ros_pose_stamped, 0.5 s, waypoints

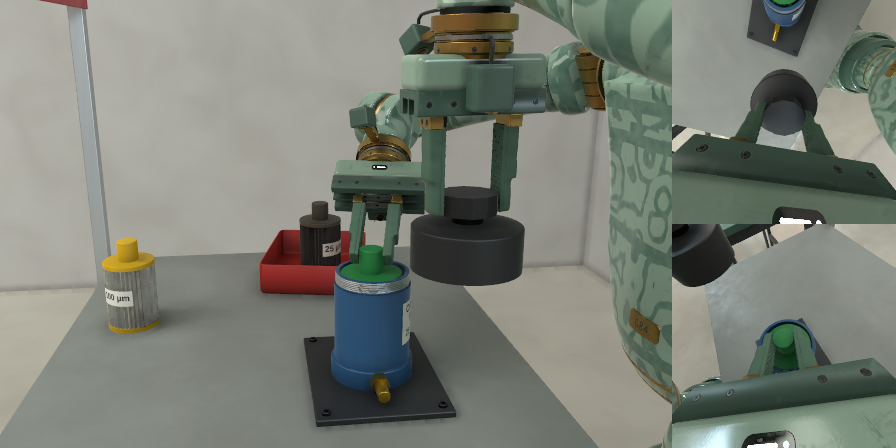R 477 -34 156, 23 76 -61, 96 -29 0, 26. L 422 130 255, -1 2 -100, -99 -11 0, 50. Base. Camera 598 661 386, -11 -96 -27, -99 12 -1
right_pose: {position: {x: 0.4774, y: -0.0342, z: 0.1564}, orientation: {x: -0.719, y: -0.534, z: -0.357, w: 0.265}}
right_gripper: {position: 0.0264}
left_pose: {position: {x: 0.4222, y: 0.1298, z: 0.2552}, orientation: {x: -0.744, y: 0.668, z: 0.008, w: 0.005}}
left_gripper: {position: 0.0496}
base: {forward: 0.0000, left: 0.0000, turn_left: 0.000}

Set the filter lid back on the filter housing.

right_pose: {position: {x: 0.4775, y: -0.0340, z: 0.1470}, orientation: {x: -0.719, y: -0.535, z: -0.356, w: 0.264}}
right_gripper: {position: 0.0165}
left_pose: {position: {x: 0.4220, y: 0.1297, z: 0.2558}, orientation: {x: -0.744, y: 0.668, z: 0.008, w: 0.005}}
left_gripper: {position: 0.0376}
